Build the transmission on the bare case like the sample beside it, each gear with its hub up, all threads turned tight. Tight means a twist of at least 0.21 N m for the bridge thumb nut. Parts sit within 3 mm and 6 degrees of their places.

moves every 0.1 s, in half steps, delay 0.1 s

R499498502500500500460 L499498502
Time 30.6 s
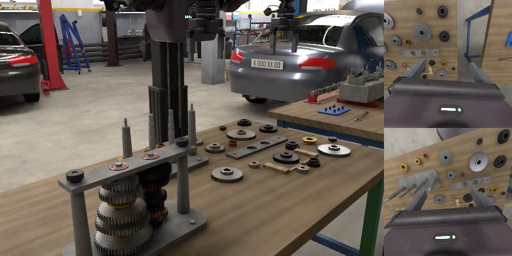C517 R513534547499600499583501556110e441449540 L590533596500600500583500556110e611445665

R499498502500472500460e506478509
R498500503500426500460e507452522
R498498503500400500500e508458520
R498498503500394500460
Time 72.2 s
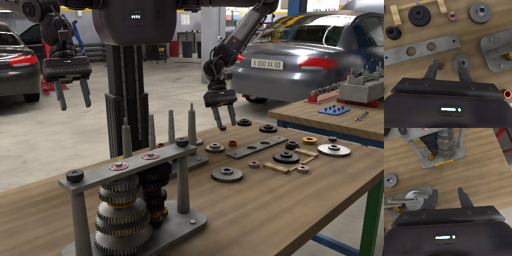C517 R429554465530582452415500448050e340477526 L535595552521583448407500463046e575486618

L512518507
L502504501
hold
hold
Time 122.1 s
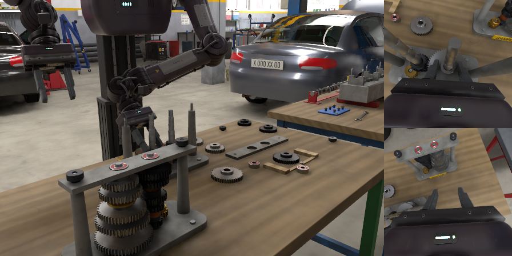C517 R427544445530582452415500447050e337468505 L473592494552573455435500424053e520526562

L500494504
L494474506
L492450509
L494426510
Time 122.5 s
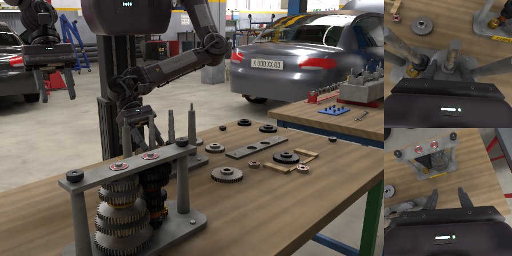C517 R427544445530583452415500447050e337468505 L472590494551573455435500424053e520526562

L499410506
L508404502500504500500e519486495
L520408498500508500500e531484500
L545438494498518499500e550488521
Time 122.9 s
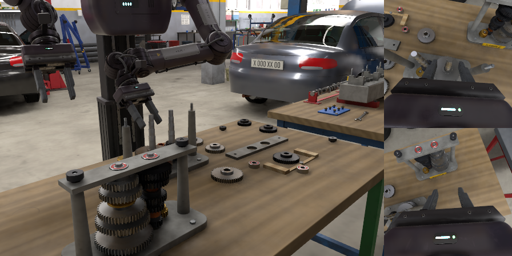C517 R427544445530582452415500447050e337468505 L472572495551573455433500425053e524524562

L569472490498528499500e573488546
L582502488500534500500e579484559
L582522488500534500500
L580532487498534499500
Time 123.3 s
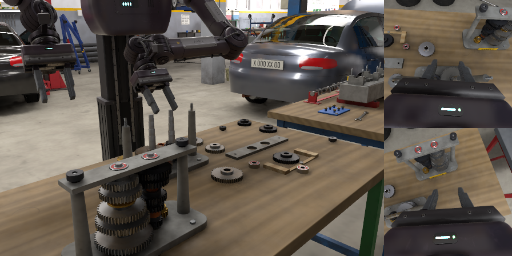C517 R427544445530583452415500447050e337468505 L488565492539573444418500442053e543520575

L576538490500534500500
L576544490500534500500
L578550491500534500500
L576556490500532500500e541458534
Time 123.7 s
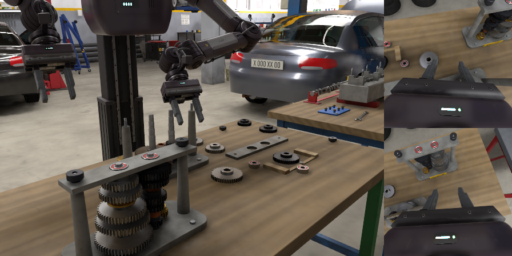C517 R427544445530582452415500447050e337468506 L505574489524573436406500466053e555513589

L570562493499532502500
L565566492499530502500
L559566495500526500500
L544554496500520500500
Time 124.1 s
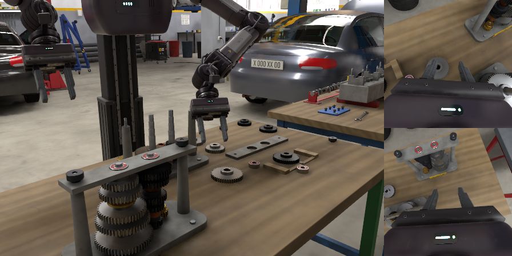C517 R427544445530583452415500447050e337468506 L521589487508573432401500488053e560507592

L529538499499514502500
L513518501
L503504502500502500500
hold
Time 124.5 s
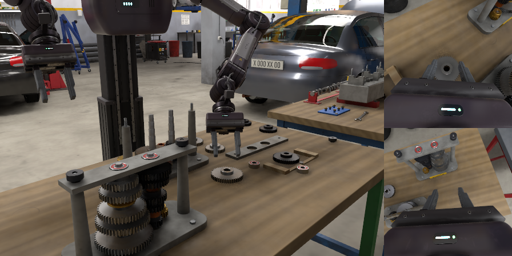C517 R427544445530583452415500447050e337468506 L526596486502573432400499497053e560507592

hold
hold
hold
L499498502
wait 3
L500516500
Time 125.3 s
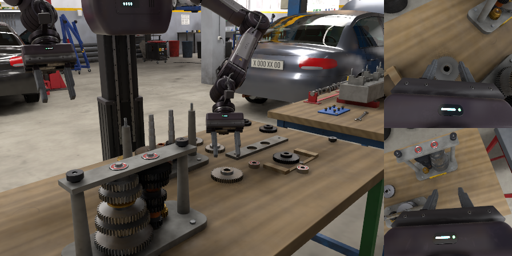C517 R427544445530583452415500447050e337468506 L526596486502573432400500497053e560507592

L501532498
L501540498
L501540498
L499536502
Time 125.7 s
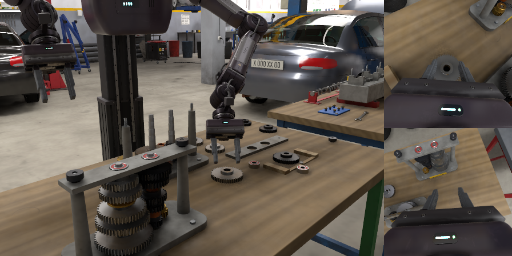C517 R427544445530583452415500447050e337468506 L526603485502573432400500497053e556511589

L501524503
L501510503
hold
L502500504
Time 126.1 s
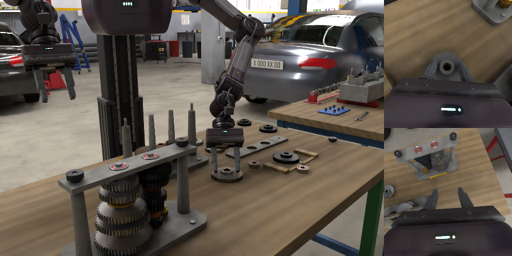C517 R427544445530583452415500447050e337468506 L526607485502573432400500497053e555513589

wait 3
L501500503500500500460
L501500503500500500460
L501500503500500500460
hold
L501500503500500500460
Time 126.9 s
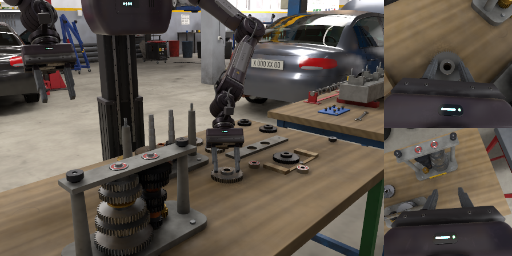C517 R427544445530583452415500447050e337468506 L526607485502573432400500497038e555513589

L499500502500500500490
L496484502500498500490
L495458501500498500490
L485424498497492501500
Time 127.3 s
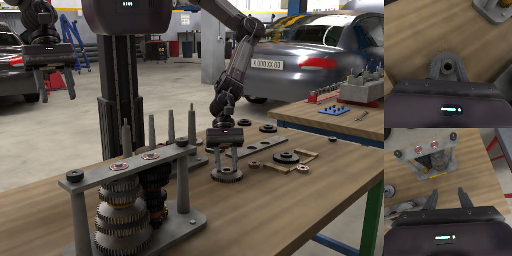C517 R427544445530583452415500447050e337468506 L526606486502574433400500496037e556512590

L467402504497486501500
L451396508497480501500
L442398507497476501500
L435406508497472501500
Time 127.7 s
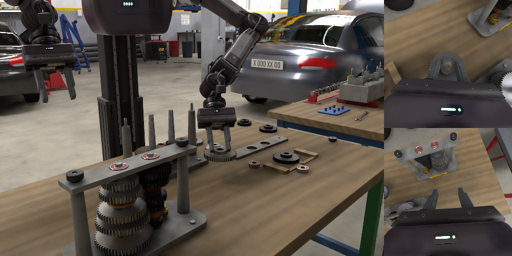C517 R427544445530582452415500447050e337468506 L518587487511573433401500484037e558509592

L430412507497470501500
L424418510499468502500
L418422512497464501500
L415430514497462501500
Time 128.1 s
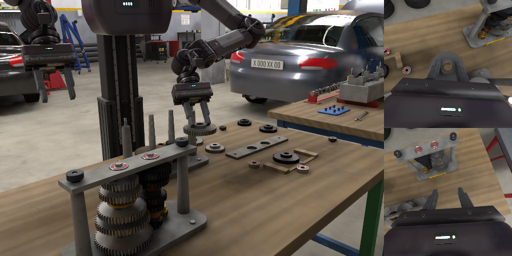C517 R427544445530583452415500447050e337468506 L503569489526574438408500461037e550517584

L414440516497464501500
L414454516498462499500
L414468516500462500500
L424480515499468502500
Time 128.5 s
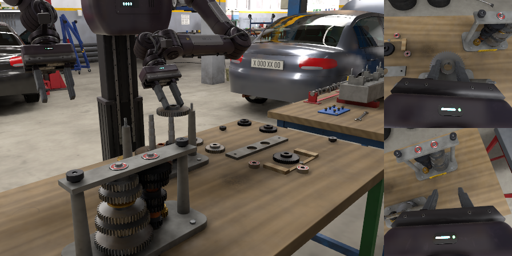C517 R427544445530583452415500447050e337468506 L484559492544573448423501436037e533523569

L441490513497476501500
L463496511498484499500
hold
hold
